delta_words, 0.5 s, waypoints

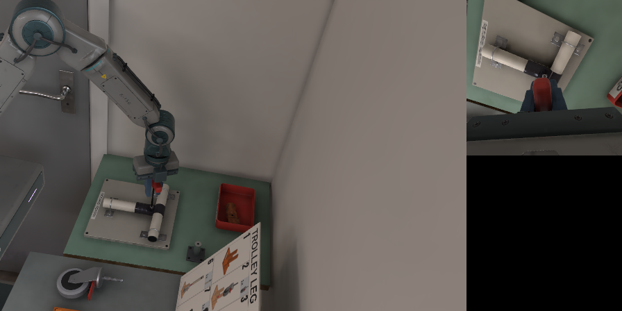R -47 938 896, -1 100 0, 91 1 42, 17. Base. Camera 1041, 12 65 75, 98 -19 0

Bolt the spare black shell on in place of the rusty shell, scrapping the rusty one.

R right 5 down 1 near 1 tipnear 1 cw 67 close 17 B500500500
